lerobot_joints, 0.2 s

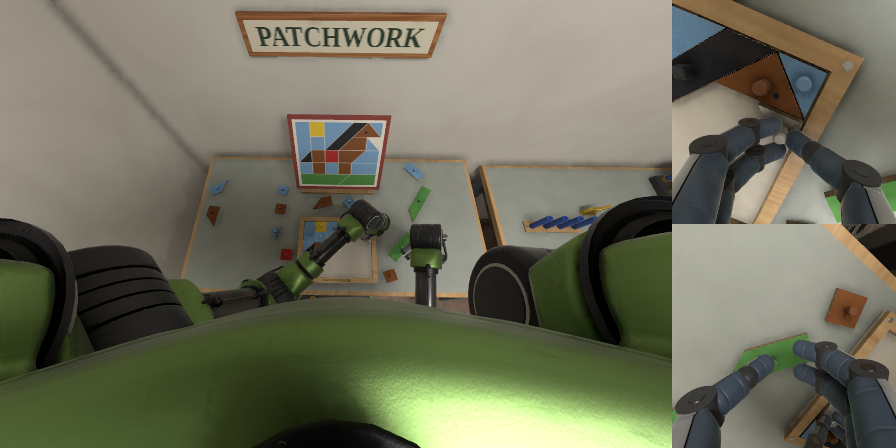R joints 7 -32 131 -24 -77 -132, 282 -280 885, -7 10 -99, -57 81 12, 16, tips 0 -17 145, 12 16 147, -12 15 146. L joints -50 5 92 15 -66 151, 360 -141 838, -2 11 -99, 24 -97 -11, 0, tips 0 10 145, 12 -10 147, -12 -5 145. Torso joints 695. Base. Head -2 69. Camera 87 -3 1674, 36 -1 -93, -4 -100 0
{"right_j1.pos": 7.4, "right_j2.pos": -31.8, "right_j3.pos": 131.1, "right_j4.pos": -24.3, "right_j5.pos": -76.8, "right_j6.pos": -132.0, "right_grip.pos": 12, "right_thumb_x.pos": 0.0, "right_thumb_y.pos": -17.1, "right_thumb_z.pos": 145.4, "right_index_x.pos": 11.5, "right_index_y.pos": 16.1, "right_index_z.pos": 146.6, "right_middle_x.pos": -11.5, "right_middle_y.pos": 15.2, "right_middle_z.pos": 146.4, "left_j1.pos": -49.9, "left_j2.pos": 4.8, "left_j3.pos": 91.8, "left_j4.pos": 15.3, "left_j5.pos": -66.1, "left_j6.pos": 151.0, "left_grip.pos": 0, "left_thumb_x.pos": 0.0, "left_thumb_y.pos": 9.7, "left_thumb_z.pos": 144.9, "left_index_x.pos": 11.5, "left_index_y.pos": -10.4, "left_index_z.pos": 146.7, "left_middle_x.pos": -11.5, "left_middle_y.pos": -4.7, "left_middle_z.pos": 145.2, "t1.pos": 694.6, "forward.pos": 0.0, "left.pos": 0.0, "turn_left.pos": 0.0, "pan.pos": -2.1, "tilt.pos": 68.7}

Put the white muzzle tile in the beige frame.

{"right_j1.pos": 7.5, "right_j2.pos": -31.8, "right_j3.pos": 131.1, "right_j4.pos": -24.3, "right_j5.pos": -76.8, "right_j6.pos": -132.0, "right_grip.pos": 12, "right_thumb_x.pos": 0.0, "right_thumb_y.pos": -17.0, "right_thumb_z.pos": 145.4, "right_index_x.pos": 11.5, "right_index_y.pos": 16.7, "right_index_z.pos": 146.7, "right_middle_x.pos": -11.5, "right_middle_y.pos": 14.7, "right_middle_z.pos": 145.9, "left_j1.pos": -49.9, "left_j2.pos": 5.1, "left_j3.pos": 90.9, "left_j4.pos": 15.4, "left_j5.pos": -65.5, "left_j6.pos": 150.7, "left_grip.pos": 0, "left_thumb_x.pos": 0.0, "left_thumb_y.pos": 7.8, "left_thumb_z.pos": 144.5, "left_index_x.pos": 11.5, "left_index_y.pos": -6.6, "left_index_z.pos": 145.1, "left_middle_x.pos": -11.5, "left_middle_y.pos": -4.9, "left_middle_z.pos": 145.2, "t1.pos": 694.6, "forward.pos": 0.1, "left.pos": 0.0, "turn_left.pos": 0.0, "pan.pos": -2.1, "tilt.pos": 68.7}
